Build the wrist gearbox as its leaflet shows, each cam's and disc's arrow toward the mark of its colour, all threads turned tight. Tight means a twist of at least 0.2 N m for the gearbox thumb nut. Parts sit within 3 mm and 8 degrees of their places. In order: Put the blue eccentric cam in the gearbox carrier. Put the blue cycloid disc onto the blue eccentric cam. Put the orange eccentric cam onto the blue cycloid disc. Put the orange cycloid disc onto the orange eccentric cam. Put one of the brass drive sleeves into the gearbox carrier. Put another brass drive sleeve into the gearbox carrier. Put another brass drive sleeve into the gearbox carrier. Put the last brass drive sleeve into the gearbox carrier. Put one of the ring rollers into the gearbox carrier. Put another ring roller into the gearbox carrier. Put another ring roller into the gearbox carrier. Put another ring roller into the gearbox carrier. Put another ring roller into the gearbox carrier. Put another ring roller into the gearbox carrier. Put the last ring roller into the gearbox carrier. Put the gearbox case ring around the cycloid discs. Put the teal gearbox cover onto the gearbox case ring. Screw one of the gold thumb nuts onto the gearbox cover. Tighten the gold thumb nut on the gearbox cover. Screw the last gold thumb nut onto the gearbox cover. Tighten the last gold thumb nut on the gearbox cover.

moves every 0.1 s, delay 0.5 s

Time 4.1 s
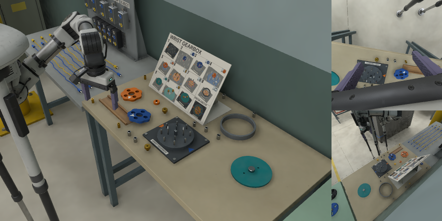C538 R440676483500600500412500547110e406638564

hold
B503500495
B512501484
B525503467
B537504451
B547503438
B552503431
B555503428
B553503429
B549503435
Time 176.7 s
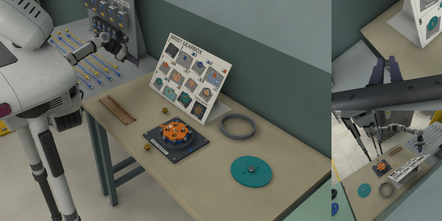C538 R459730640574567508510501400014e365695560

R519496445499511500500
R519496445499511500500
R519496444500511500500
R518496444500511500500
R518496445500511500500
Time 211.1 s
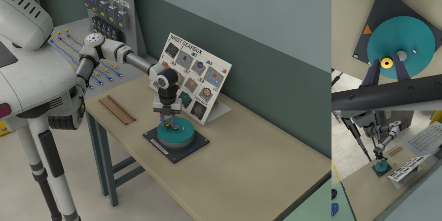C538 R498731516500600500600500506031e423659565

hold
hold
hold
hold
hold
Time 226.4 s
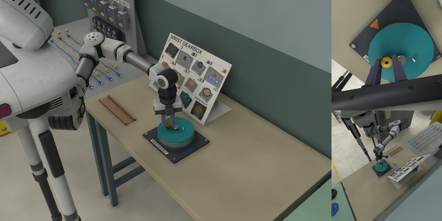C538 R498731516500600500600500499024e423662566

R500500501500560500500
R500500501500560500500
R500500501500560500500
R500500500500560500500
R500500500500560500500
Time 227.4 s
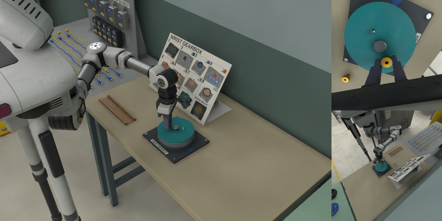C538 R498731516500600500442500419024e423674568

R500500501500560500500
R500499501500560500500
R500499501500560500500
R500499501500560500500
R500499501500560500500
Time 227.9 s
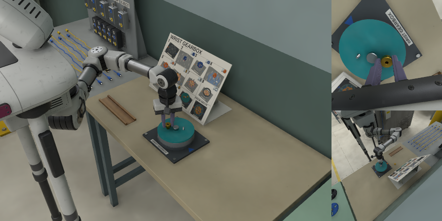C538 R498731516500600500401500510024e424679568

R500499501500560500500
R500499501500560500500
R500499501500556500510
R500499501500537500507
hold
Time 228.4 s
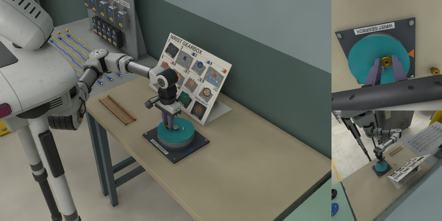C538 R498731516500600500450500586024e424682568

hold
hold
R500500500500500500500
hold
hold
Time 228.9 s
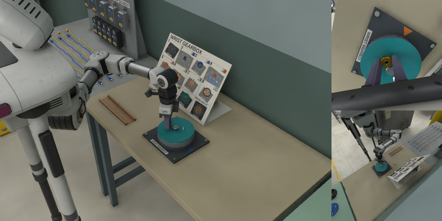C538 R498731516500600500522500598024e425684568

hold
R500500500500477500500e500500500
R500500500500453500500
R500500500500440500500
R500500500500440500500e501496499
R500500500500440500500
R500500500500440500500
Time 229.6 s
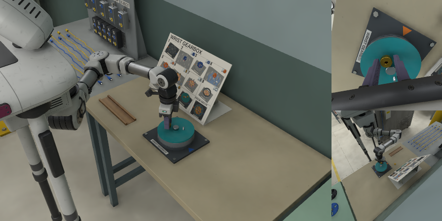C538 R498731516500600500512500599031e425683568

R499499500500440500500
R499500500500440500500e499494500
R500500500500440500500
R501500500500440500500
R500500500500440500500
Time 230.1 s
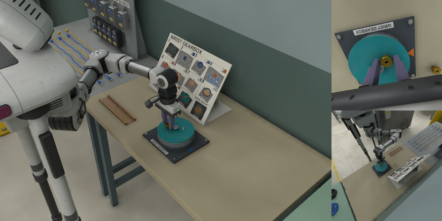C538 R498731516500600500415500552031e424681568

R500500500500440500500
R500500500500440500500e498494500
R500500500500440499500
R500500500500440500500
R500499500500440500500
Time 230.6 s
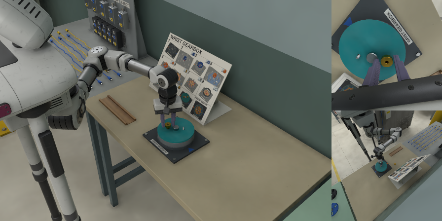C538 R498731516499600500407499462031e424677568

R500500499500440500500e499490499
R500500500501440500500
R500500500500440500500
R500500500500440500500e499490498
R500500500500440500500
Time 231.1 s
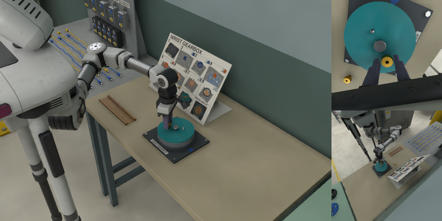C538 R498731516500600500486500401031e423672568

R500500500500440500500
R500499500500440500500e500487497
R500500499500440500500
R500500499501440500500
R500500500501444500500e500487496
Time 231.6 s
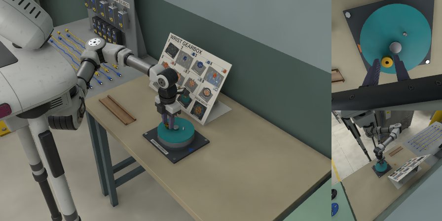C538 R498731516500600500585500447031e423667567

R500500500500463500500
R500500500499484500500
hold
R500500500500500500469
R500500500
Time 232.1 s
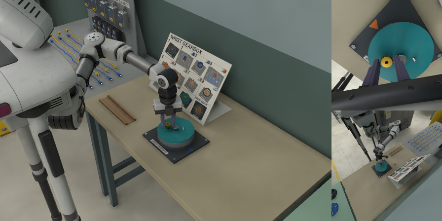C538 R498731516500600500594500535031e423659565

hold
hold
hold
hold
hold
hold
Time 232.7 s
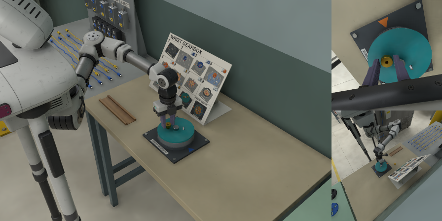C538 R498731516500600500588500548025e423659565

R500500500500524500500
R500500500500547500500
R500500500500559500500
R500500500500559500500
R500500500500560500500
R500500500500560500500
R500500501500560500500
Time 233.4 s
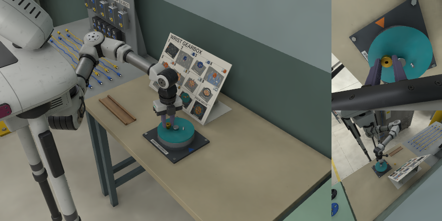C538 R498731516500600500600500510024e423661566

R500500501500560500500e501516503
R500499501500560500500
R500499500500560500500
R500499500500560500500
R500499501500561500500
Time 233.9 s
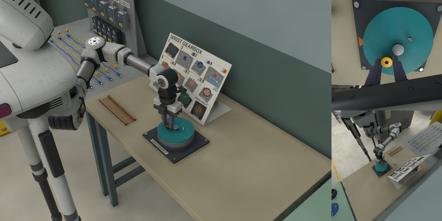C538 R498731516500600500567500426024e423667567

R500499501500560500500
R500499501500560500500
R500499501500560500500
R500499501500560501500
R500499501500560501500
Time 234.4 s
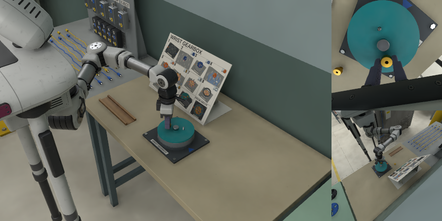C538 R498731516500600500459500409024e423673568

R500499501500560500500
R500499501500560500500e502512500
R500499500500561500500
R500499500500561500500
R499499500500561500500
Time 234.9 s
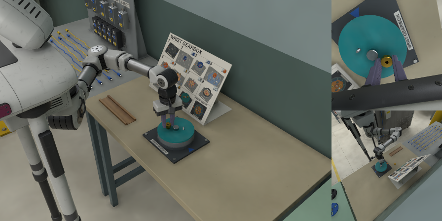C538 R498731516500600500402500479024e424677568

R499499500500561501500
R499500500500562501500
R499500501500562500500
R499500501500557500500
R499500501501538500500
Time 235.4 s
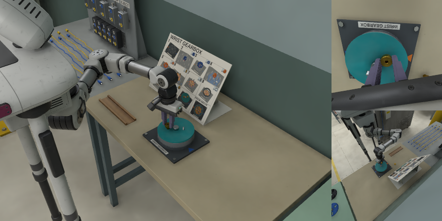C538 R498731516500600500431500573025e424682568

hold
hold
R500500501500501500500
hold
hold
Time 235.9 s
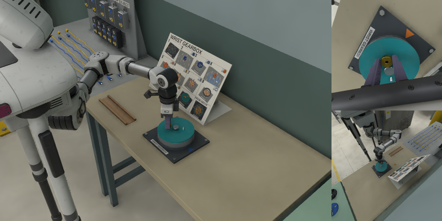C538 R498731516500600500518501598024e425684568

R500500501500500500510
R500500501500500500507
hold
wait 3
R500495500
R500486500
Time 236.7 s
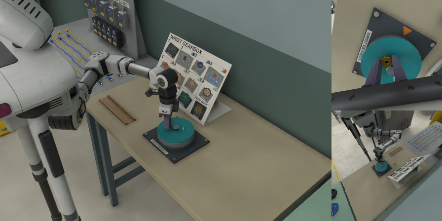C538 R498731516500600500521500598033e425684568

R500481504500496500500
R499483511501490500500e491478501
R498489520501484500509e485475501
R498495525500481500500e481483502
R498499527499480500500
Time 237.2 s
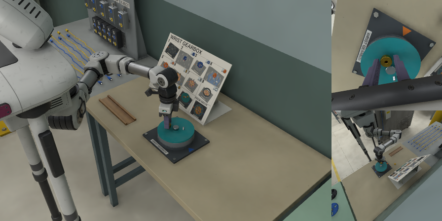C538 R498729516500600500521500598031e425683568

R498503528500480500500
R498504528500480500500
R498506527500480500500
R498507527500480500500
R498509527500480500500
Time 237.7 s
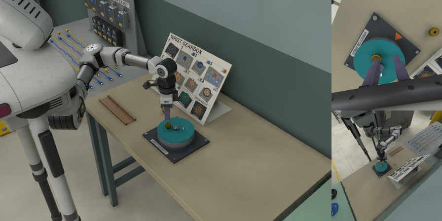C538 R497724526500600500495500600031e418675569

R498510527500480500500
R498510526500480500500
R498510526501480499500
R498510526501480499500
R498511526500480500500
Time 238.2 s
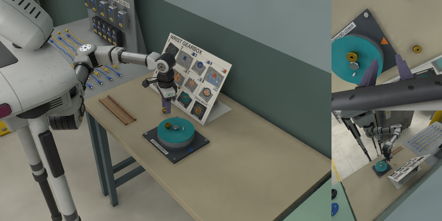C538 R496727540500600500461500592040e411676570

R498511526500480500500
R499514524500481500500
R499517520500484500500
R499515514500476500500
R499508507500460500500
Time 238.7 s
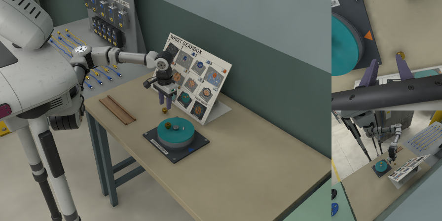C538 R495732553500600500432500573040e406678570

R500501502500446499500e499502500
R500499500500441500500
R500500500500440500500
R501500500500440500500
R500500499500440500500
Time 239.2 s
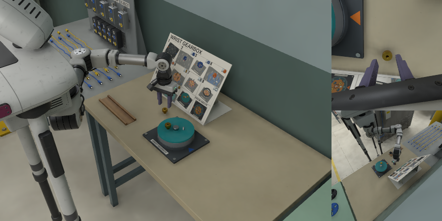C538 R494739562500600500404500528040e404681570

R500500499500440500500
R500500500500440500500e500500500
R500500500500440499500
R500500500500440499500
R500500500499440500500
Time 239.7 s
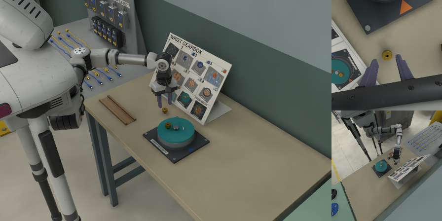C538 R494739562500600500421500439040e404679570

R500500500499440500500
R500500500500439500500
R500500500500439500500e500498500
R500500500500440500500
R500500500500453500500
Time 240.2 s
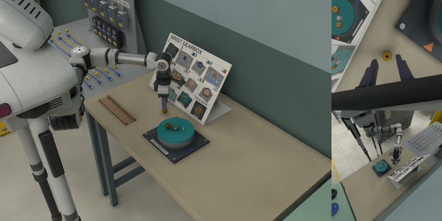C538 R494739562500600500523500403040e404678570

R500500500500475500500
hold
R500500500500499500500
hold
hold
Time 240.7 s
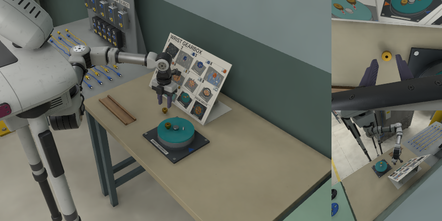C538 R494739562500600500592500461040e404676570

R500510500
R500519500
R500521500
R500514500
R500507500
hold
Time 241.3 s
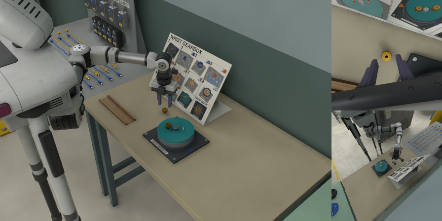C538 R494740562500600500593500463040e404677570

hold
R500500500500500500460
hold
hold
hold
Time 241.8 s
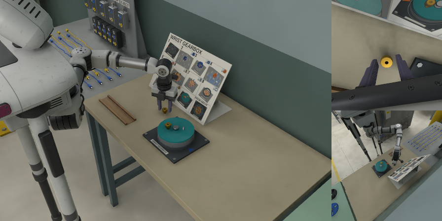C538 R494746562500600500593500463040e404680570

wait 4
R500494500
R500486500
R500476500
R500471498500499500500
R504472489500493500500
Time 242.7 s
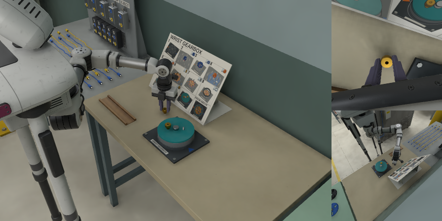C538 R494746562500600500593500463024e404680570

R509477478500487500500
R513482469500483500500e516491499
R514485466500481500500
R515487463499481500500
R516488462499481500500
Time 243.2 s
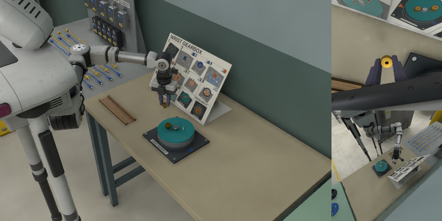C538 R495735560500600500594500467024e404674570

R516489462500481500500
R516490462500481500500
R516491462500481500500
R516493462499480500500
R516495462500480500500
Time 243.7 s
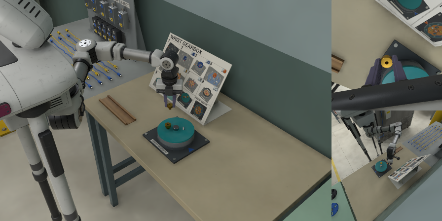C538 R502728543500600500600500498024e415669569

R515498463500481500500e529495490
R513503469500485500500
R510508478499490500500
R505506489
hold
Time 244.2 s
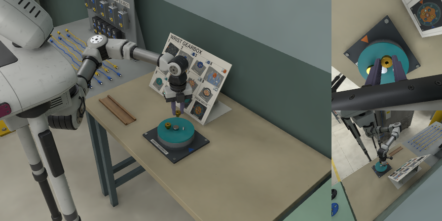C538 R510724524500600500595500532024e429662565

hold
R500500500
hold
R500502501500499500500
R499505502500497500500
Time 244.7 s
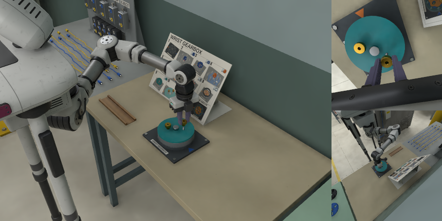C538 R514726514500600500589500546024e437662562

R499508502500497500500
R499509501
R500509500
R500509501
R500507501
hold
